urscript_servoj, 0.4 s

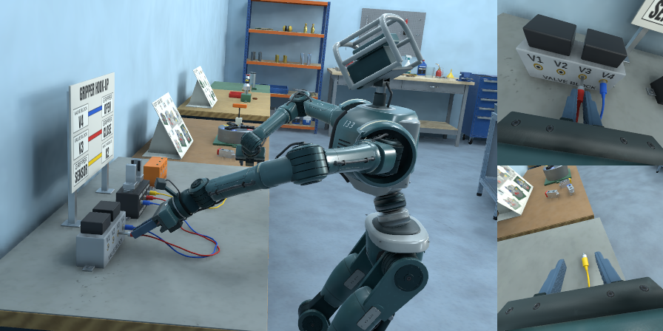R joints 101 59 -123 111 -125 110 143, 409 -449 65, 0 -81 -59, -100 0 0, 55. L joints 96 48 -121 82 -142 28 77, 682 321 54, 81 -1 -59, -1 -100 1, 12. Torso joints 374. Base. Camera 387 1661 608, 1 -97 -25, -100 -3 7
servoj([1.7566, 1.0212, -2.1415, 1.9444, -2.1871, 1.9232, 2.5023]) # right
rq_move(129) # right
servoj([1.6809, 0.8354, -2.1160, 1.4337, -2.4803, 0.4850, 1.3449]) # left
rq_move(228) # left
set_torso([0.374])
set_base([0.000, 0.000, 0.0000])

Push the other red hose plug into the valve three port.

servoj([1.7560, 1.0197, -2.1414, 1.9425, -2.1867, 1.9227, 2.5019]) # right
servoj([1.6765, 0.8077, -2.1200, 1.3839, -2.4457, 0.4629, 1.3214]) # left
rq_move(255) # left
set_base([0.000, 0.000, 0.0001])
